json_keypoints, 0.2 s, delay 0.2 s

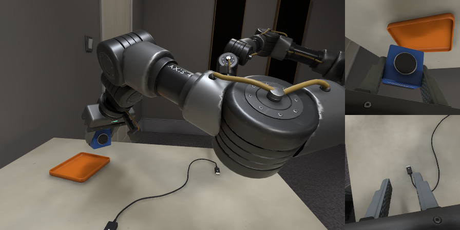R 448 201 146, -24 59 -77, 92 38 1, 36. L 714 456 107, 63 -20 -75, 28 96 -2, 50. Base. Camera 288 806 310, 48 -84 -25, -86 -51 6
{"right": {"points": [476.1, 129.9, 239.0, 421.8, 190.1, 146.2, 473.3, 211.4, 146.6]}, "left": {"points": [637.5, 480.1, 196.4, 723.4, 489.7, 106.1, 703.7, 422.8, 107.2]}, "base": [0.0, 0.0, 0.000]}

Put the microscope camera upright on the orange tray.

{"right": {"points": [476.0, 129.8, 239.0, 421.6, 190.0, 146.3, 473.2, 211.3, 146.7]}, "left": {"points": [686.6, 490.1, 147.9, 770.0, 508.6, 58.5, 762.1, 449.3, 58.8]}, "base": [0.1, 0.0, 0.000]}
